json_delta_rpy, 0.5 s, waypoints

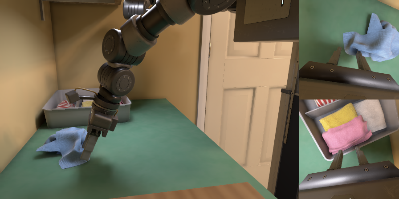R 581 -264 165, 26 -20 -94, -9 -98 19, 40. L 696 124 34, 41 -2 -91, 6 -100 5, 46. Base. Camera 617 674 301, -16 -96 -24, -99 16 0

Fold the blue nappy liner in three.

{"right": {"position": {"x": 0.0, "y": -0.2, "z": -0.1}}, "left": {"position": {"x": 2.7, "y": 0.3, "z": -11.6}, "rotation": {"roll": 0.0, "pitch": -0.2, "yaw": 0.1}}}
